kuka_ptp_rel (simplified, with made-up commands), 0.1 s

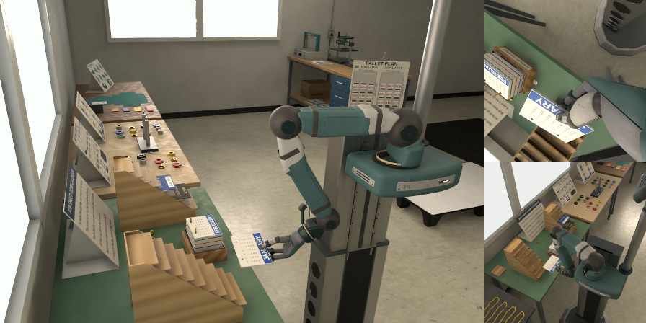R joints 107 82 130 -83 172, -64 -367 969, -21 -98 -5, -10 7 -99, 0, tips 14 39 124, 21 53 125, 4 54 124. Torso joints 918. Base. Camera 977 -816 1750, -87 31 -38, 32 95 2

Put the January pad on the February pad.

PTP_REL {A1 0.10, A2 -0.01, A3 -0.01, A4 0.04, A5 -0.04}
SET_base({forward -26.7, left 0.0, turn_left 0.02})
